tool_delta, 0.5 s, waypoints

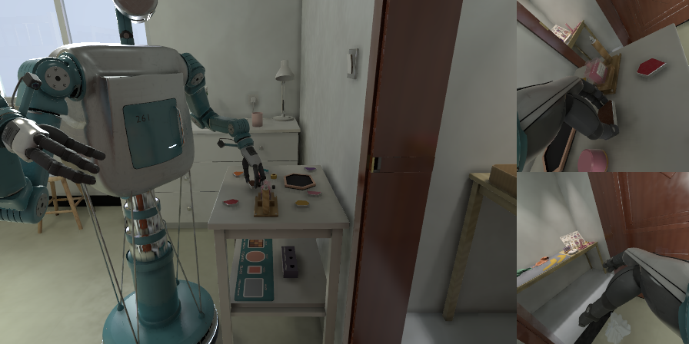R -274 156 487, 81 53 26, 35 -6 -94, 96, tips 15 -12 123, 21 106 124, 4 106 125. L -31 447 1108, 0 100 0, -62 0 79, 44, tips 16 -15 124, 24 -74 125, 6 -74 125. Base. Camera 485, -1 34 94, 100 2 0

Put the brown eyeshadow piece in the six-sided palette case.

R500500500 L430498446500500545485t501486498i499508499m500507498
